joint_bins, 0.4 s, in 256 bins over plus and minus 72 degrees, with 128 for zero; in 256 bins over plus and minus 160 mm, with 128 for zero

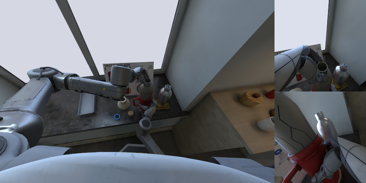R joints -11 0 -41 91 -76 -52 157, 515 -43 99, 81 39 -44, 43 -90 0, 94, tips 9 -6 133, 26 106 136, 7 104 136, -10 103 132. L joints 58 43 -76 135 19 -75 122, 523 -33 331, 3 -56 -83, -100 -6 0, 35, tips 14 -23 134, 26 -75 136, 6 -74 135, -11 -47 60. Torso joints 657. Base. Head 3 54. Camera 127 5 771, 58 3 -81, 5 -100 0

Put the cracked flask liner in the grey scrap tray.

128 128 128 128 128 128 128 196 128 128 128 128 128 128 128 128 128 128 128 128 133 130 132 131 136 125 129 48 128 128 128 128 128 128 128 128 128 128 128 128 127 128 128 128 128 128
